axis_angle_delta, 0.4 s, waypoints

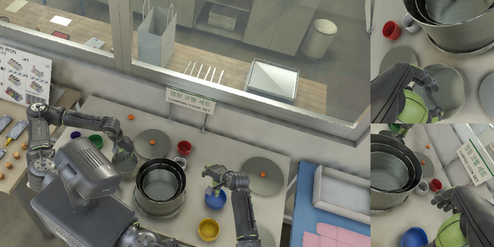R 440 -249 252, 0 0 -100, 50 87 0, 84, tips 15 -3 125, 21 96 126, 3 97 125, -13 96 122, -27 94 107. L 377 186 124, -27 26 -93, -66 65 38, 27, tips 15 -26 124, 23 -68 125, 6 -69 125, -10 -40 66, -21 -39 60. Base. Camera -200 -408 1441, 56 27 -78, 55 -83 9

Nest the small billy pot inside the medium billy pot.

right position: 0.0 0.0 -0.1; rotation: 0.04 0.57 0.82 0.1; gripper: 8.4; thumb: 0.0 0.0 0.0; index: 0.0 0.0 0.0; middle: 0.0 0.1 0.0; ring: 0.0 0.0 0.0; little: -0.1 0.3 -0.2
left position: 0.0 0.0 -1.9; rotation: 0.09 -1.00 -0.03 0.3; gripper: 2.8; thumb: 0.0 0.1 0.0; index: 0.0 0.0 0.0; middle: 0.0 0.0 0.0; ring: 0.0 0.0 0.0; little: 0.0 0.0 -0.1
base: 0.0 0.0 0.0
